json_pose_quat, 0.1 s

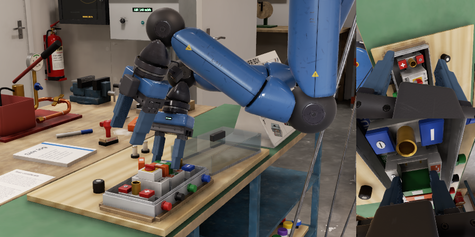R 424 160 88, -1 39 -92, -100 -2 0, 44. L 395 351 223, 34 14 -93, 89 -35 28, 65. Base. Camera -200 1154 498, 49 -83 -25, -86 -51 -1
{"right": {"position": [0.424, 0.160, 0.088], "rotation": [0.138, -0.700, 0.686, 0.142], "gripper": 0.044}, "left": {"position": [0.395, 0.351, 0.223], "rotation": [0.043, 0.800, 0.569, 0.184], "gripper": 0.065}, "base": [0.000, 0.000, 0.000]}

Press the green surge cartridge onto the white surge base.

{"right": {"position": [0.425, 0.160, 0.088], "rotation": [0.138, -0.701, 0.685, 0.142], "gripper": 0.055}, "base": [0.000, 0.000, -0.001]}
